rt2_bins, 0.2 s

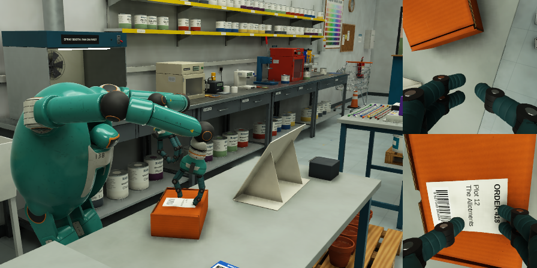R 528 -139 913, -27 -3 -96, 95 14 -27, 40, tips 0 -15 145, 12 42 151, -12 43 151. L 404 68 973, 29 -6 -96, -94 17 -30, 10, tips 0 14 146, 12 -13 146, -12 -13 146. Base. Camera 947 -1391 1438, -27 94 -23, 96 28 1

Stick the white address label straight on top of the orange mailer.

0 126 128 130 131 107 128 177 128 128 128 128 119 129 128 122 129 128 128 128 128 128 128 235 128 128 128 128 128 128 128 128 128 128 128 128
